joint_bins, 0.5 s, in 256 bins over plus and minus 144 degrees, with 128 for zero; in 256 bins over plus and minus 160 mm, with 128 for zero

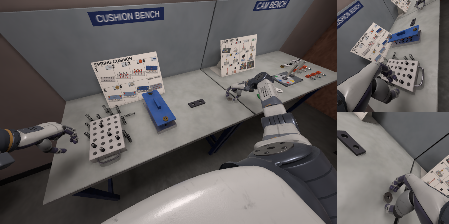R joints 23 58 11 47 72 -69 -53, 493 -707 33, 0 -1 -100, 99 13 0, 42, tips 15 18 124, 24 75 125, 6 75 125, -10 40 66, -22 39 60. L joints 56 76 -51 130 84 -63 7, 434 232 193, -1 0 -100, -70 71 0, 25, tips 15 -27 124, 24 -67 125, 6 -67 126, -10 -40 66, -21 -39 59. Torso joints 719. Base. Camera 121 -32 587, 59 -27 -76, -41 -91 0

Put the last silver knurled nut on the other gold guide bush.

128 127 128 127 128 129 127 77 128 133 128 128 122 128 129 122 128 128 128 128 128 128 128 128 128 128 128 128 128 128 68 128 128 128 128 128 128 128 128 128 128 128 128 128 128 128 128 128 128 128
